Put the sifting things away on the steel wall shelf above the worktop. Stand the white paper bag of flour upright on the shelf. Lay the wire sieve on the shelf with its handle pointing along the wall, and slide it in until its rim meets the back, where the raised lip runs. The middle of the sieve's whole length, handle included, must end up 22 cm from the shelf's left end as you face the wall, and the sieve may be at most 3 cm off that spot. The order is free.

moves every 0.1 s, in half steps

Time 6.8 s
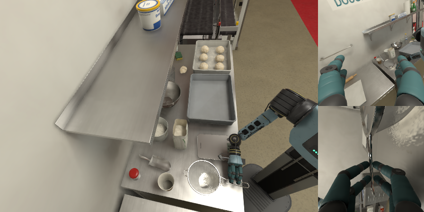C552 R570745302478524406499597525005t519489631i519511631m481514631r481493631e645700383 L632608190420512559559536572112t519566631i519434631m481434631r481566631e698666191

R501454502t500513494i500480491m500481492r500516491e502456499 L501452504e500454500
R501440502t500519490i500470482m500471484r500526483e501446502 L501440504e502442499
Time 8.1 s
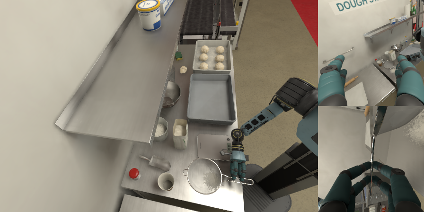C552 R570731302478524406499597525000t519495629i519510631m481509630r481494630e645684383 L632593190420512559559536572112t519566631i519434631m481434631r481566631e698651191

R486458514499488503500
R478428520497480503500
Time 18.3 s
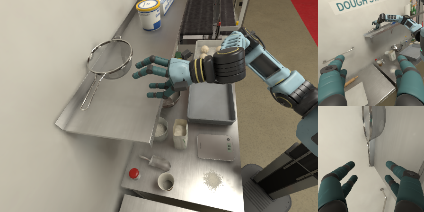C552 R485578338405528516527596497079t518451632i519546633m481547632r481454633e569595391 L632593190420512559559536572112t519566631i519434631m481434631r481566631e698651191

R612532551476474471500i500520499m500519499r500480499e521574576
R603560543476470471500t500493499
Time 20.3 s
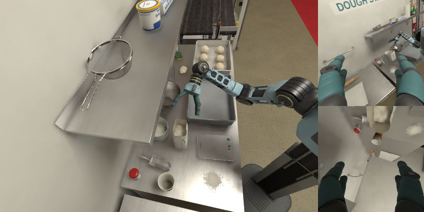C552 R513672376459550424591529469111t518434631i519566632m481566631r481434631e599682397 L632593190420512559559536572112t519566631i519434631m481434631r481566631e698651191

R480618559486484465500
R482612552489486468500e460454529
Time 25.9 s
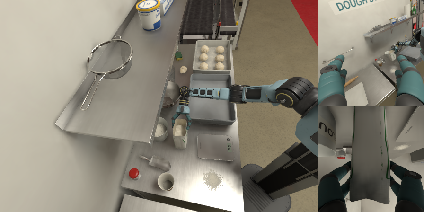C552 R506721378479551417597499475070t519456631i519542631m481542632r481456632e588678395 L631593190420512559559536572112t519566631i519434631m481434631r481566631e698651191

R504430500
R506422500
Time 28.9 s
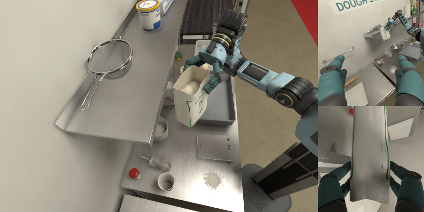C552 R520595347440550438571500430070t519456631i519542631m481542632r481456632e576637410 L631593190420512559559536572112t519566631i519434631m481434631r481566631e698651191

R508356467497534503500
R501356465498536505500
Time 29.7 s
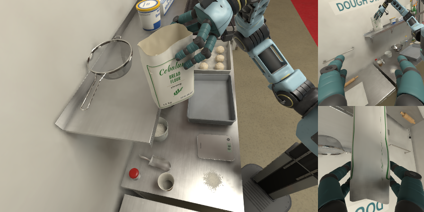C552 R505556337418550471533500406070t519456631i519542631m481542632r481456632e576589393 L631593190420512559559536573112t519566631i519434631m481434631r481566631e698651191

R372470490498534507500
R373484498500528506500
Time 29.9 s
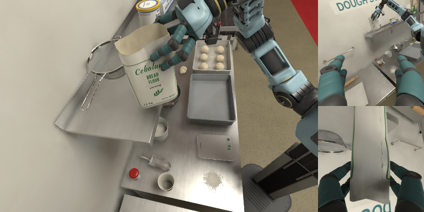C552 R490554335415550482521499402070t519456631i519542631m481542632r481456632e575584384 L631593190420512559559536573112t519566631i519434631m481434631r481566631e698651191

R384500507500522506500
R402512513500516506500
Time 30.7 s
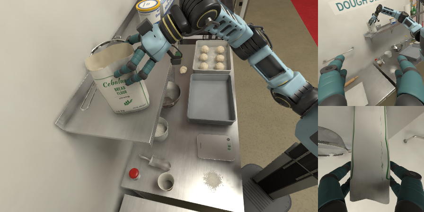C552 R471564338413549490511500401070t519456631i519542631m481542632r481456632e569585377 L631593190420512559559536572112t519566631i519434631m481434631r481566631e698651191

R511510500e492516514
hold
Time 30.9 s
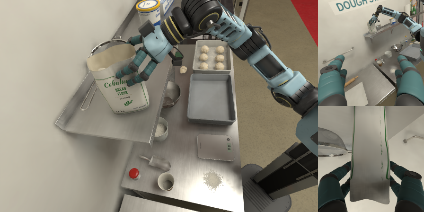C552 R472565338413548490512500401070t519456631i519542631m481542632r481456632e568587379 L631593190420512559559536572112t519566631i519434631m481434631r481566631e698651191

hold
hold
hold
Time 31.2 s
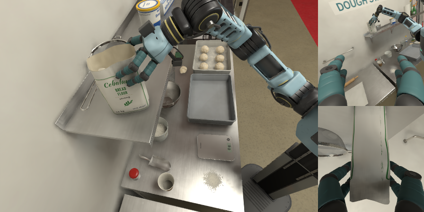C552 R471565337413548490512500401070t518456631i519542631m481542632r481456632e568587379 L631593190420512559559536572112t519566631i519434631m481434631r481566631e698651191

R504506500t500516499i501474496m501474496r501525497
R509506501t500505500i500491500m500491500r500509500
R511506502t500499500i500501500m500501500r500499500
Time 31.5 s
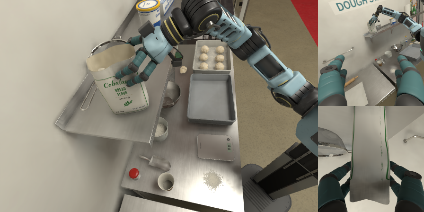C552 R471565337413548490512500401070t518456631i519542631m481542632r481456632e568587379 L631593190420512559559536572112t519566631i519434631m481434631r481566631e698651191

R516506502t500497500i500503500m500503500r500497500
R527504504t500496500i500505500m500505500r500496500
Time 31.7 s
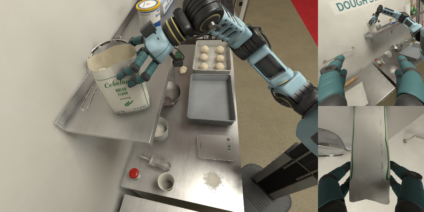C552 R472565337413547490512500401076t518453631i519545631m481545632r481453631e568587380 L631593190420512559559536572112t519566631i519434631m481434631r481566631e698651191

R543502507t500487500i500515500m500515500r500487500
R564498509t500487500i500515499m500514499r500485499
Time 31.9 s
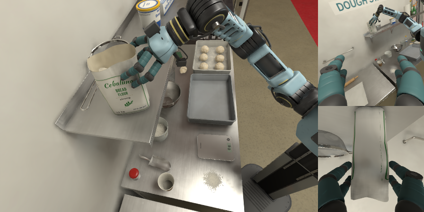C552 R475566338413548490512500401084t518448631i519549632m481549632r481449632e569588382 L632593190420512559559536572112t519566631i519434631m481434631r481566631e698651191

R580496514t500492500i500510499m500509499r500491499
R596494516t500499500i500503499r500498499
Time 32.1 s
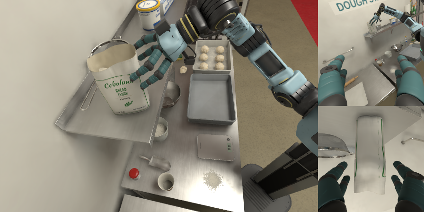C552 R482565338412547490512500401102t518440631i519558631m481558631r481440631e571588386 L632593190420512559559536572112t519566631i519434631m481434631r481566631e698651191

R607494516t500502500r500502500
R607494516
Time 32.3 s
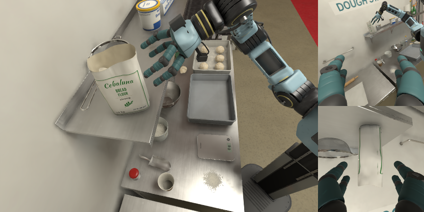C552 R491565339412547490512500401101t518441631i519558631m481558631r481441631e574590391 L632593190420512559559536572112t519566631i519434631m481434631r481566631e698651191

R600494514
R587494513e515510522
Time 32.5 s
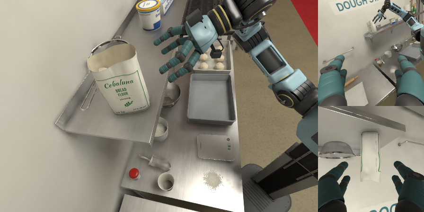C552 R497564340412547490512500401100t518442631i519558631m481558631r481442631e576591394 L632593190420512559559536572112t519566631i519434631m481434631r481566631e698651191

R571496511
R544498508
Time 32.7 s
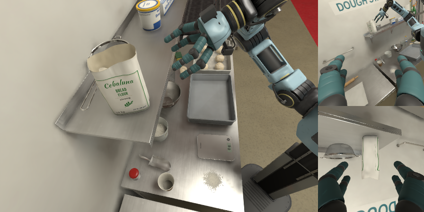C552 R506563341412547490512500401100t518442631i519558631m481558631r481442631e577592396 L632593190420512559559536572112t519566631i519434631m481434631r481566631e698651191

R521500505
hold
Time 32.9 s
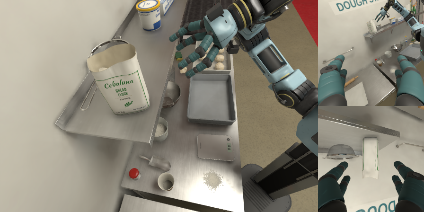C552 R508563341412547490512500401100t518442631i519558631m481558631r481442631e577592397 L632593190420512559559536572112t519566631i519434631m481434631r481566631e698651191

hold
hold
hold
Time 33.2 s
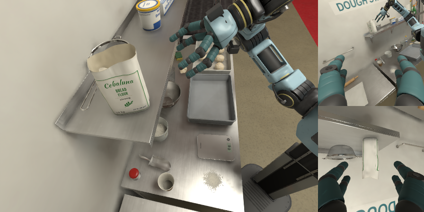C552 R509564341413548490512500401100t518442631i519558631m481558631r481442631e578592396 L632593190420512559559536572112t519566631i519434631m481434631r481566631e698651191

R503498503
R504498505
R504498505
hold
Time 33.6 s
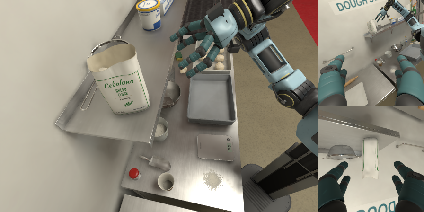C552 R509563342413548490512500401100t518442631i519558631m481558631r481442631e578592396 L632593190420512559559536572112t519566631i519434631m481434631r481566631e698651191

hold
hold
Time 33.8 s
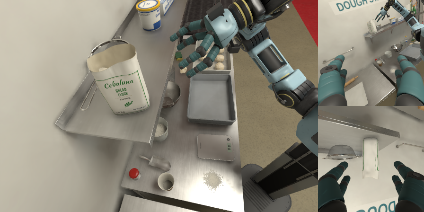C552 R509563342413548490512500401100t518442631i519558631m481558631r481442631e578592397 L632593190420512559559536572112t519566631i519434631m481434631r481566631e698651191

hold
hold
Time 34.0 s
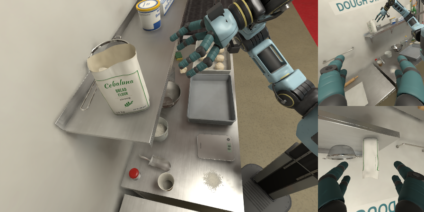C552 R509563342413548490512500401100t518442631i519558631m481558631r481442631e578592397 L632593190420512559559536572112t519566631i519434631m481434631r481566631e698651191

hold
hold
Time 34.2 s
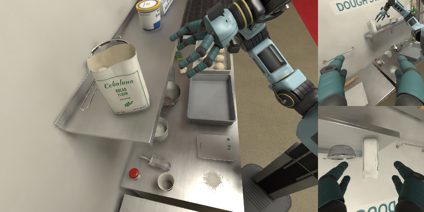C552 R509563342413548490512500401100t518442631i519558631m481558631r481442631e578592397 L632593190420512559559536572112t519566631i519434631m481434631r481566631e698651191

hold
hold
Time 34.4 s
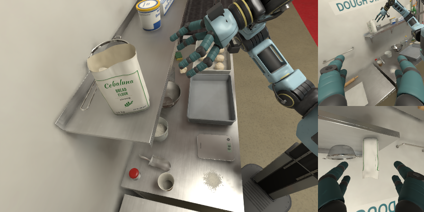C552 R509563342413548490512500401100t518442631i519558631m481558631r481442631e578592397 L632593190420512559559536572112t519566631i519434631m481434631r481566631e698651191

done
